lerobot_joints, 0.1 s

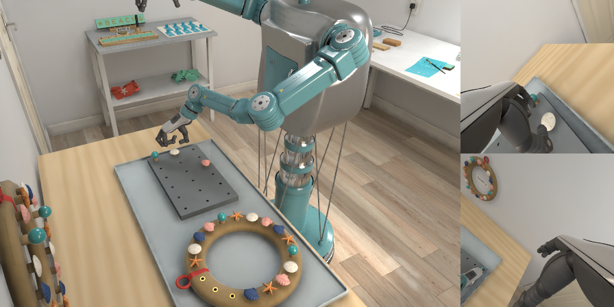R joints 114 33 -59 95 75 -111 55, 490 -170 535, 0 0 -100, 100 0 0, 96, tips 15 -12 123, 21 106 124, 4 106 125. L joints 63 0 -84 73 21 -73 75, 521 -71 65, 2 0 -100, -100 8 -2, 25, tips 16 -19 106, 16 -74 107, 6 -44 74. Torso joints 354. Base. Camera 838 1033 820, -37 -73 -57, -89 45 0
{"right_j1.pos": 113.5, "right_j2.pos": 32.8, "right_j3.pos": -59.0, "right_j4.pos": 94.7, "right_j5.pos": 74.8, "right_j6.pos": -111.2, "right_j7.pos": 54.6, "right_grip.pos": 100, "right_thumb_x.pos": 15.0, "right_thumb_y.pos": -12.0, "right_thumb_z.pos": 123.1, "right_index_x.pos": 21.2, "right_index_y.pos": 105.6, "right_index_z.pos": 124.3, "right_middle_x.pos": 4.0, "right_middle_y.pos": 106.3, "right_middle_z.pos": 125.3, "left_j1.pos": 62.7, "left_j2.pos": -0.4, "left_j3.pos": -83.8, "left_j4.pos": 72.7, "left_j5.pos": 20.7, "left_j6.pos": -73.3, "left_j7.pos": 74.5, "left_grip.pos": 26, "left_thumb_x.pos": 16.0, "left_thumb_y.pos": -18.9, "left_thumb_z.pos": 106.1, "left_index_x.pos": 16.4, "left_index_y.pos": -74.3, "left_index_z.pos": 107.0, "left_middle_x.pos": 6.4, "left_middle_y.pos": -43.7, "left_middle_z.pos": 74.1, "t1.pos": 353.7, "forward.pos": 0.0, "left.pos": 0.0, "turn_left.pos": 0.0}

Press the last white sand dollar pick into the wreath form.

{"right_j1.pos": 113.5, "right_j2.pos": 32.8, "right_j3.pos": -59.0, "right_j4.pos": 94.7, "right_j5.pos": 74.8, "right_j6.pos": -111.2, "right_j7.pos": 54.6, "right_grip.pos": 100, "right_thumb_x.pos": 15.0, "right_thumb_y.pos": -12.0, "right_thumb_z.pos": 123.1, "right_index_x.pos": 21.2, "right_index_y.pos": 105.6, "right_index_z.pos": 124.3, "right_middle_x.pos": 4.0, "right_middle_y.pos": 106.3, "right_middle_z.pos": 125.3, "left_j1.pos": 62.1, "left_j2.pos": -0.7, "left_j3.pos": -84.0, "left_j4.pos": 71.7, "left_j5.pos": 20.1, "left_j6.pos": -72.4, "left_j7.pos": 74.7, "left_grip.pos": 26, "left_thumb_x.pos": 15.5, "left_thumb_y.pos": -18.1, "left_thumb_z.pos": 106.2, "left_index_x.pos": 16.4, "left_index_y.pos": -74.3, "left_index_z.pos": 106.9, "left_middle_x.pos": 6.4, "left_middle_y.pos": -43.7, "left_middle_z.pos": 73.9, "t1.pos": 353.7, "forward.pos": 0.0, "left.pos": 0.0, "turn_left.pos": 0.0}
